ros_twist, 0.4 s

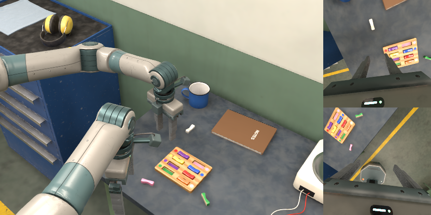R 603 -2 1071, 0 0 -100, 0 -100 0, 128. L 677 356 938, 2 4 -100, 75 -66 -1, 55. Camera 768 -564 1889, -8 74 -67, 99 10 -1

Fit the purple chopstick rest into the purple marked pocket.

right_twist: {linear: {x: 0.000, y: 0.000, z: 0.000}, angular: {x: 0.00, y: 0.00, z: 0.00}}
right_gripper: {position: 0.128}
left_twist: {linear: {x: 0.115, y: -0.069, z: -0.059}, angular: {x: -0.05, y: 0.04, z: 0.27}}
left_gripper: {position: 0.055}
